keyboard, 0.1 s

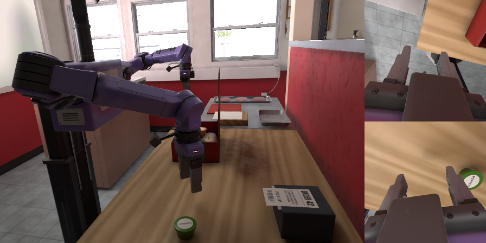R 2 362 630, 0 100 1, 36 1 -93, 70. L 10 242 1343, 0 100 0, -15 0 -99, 50. Base. Camera 1264, -2 29 96, 100 6 0

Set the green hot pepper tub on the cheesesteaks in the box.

R> a3 f3 s23
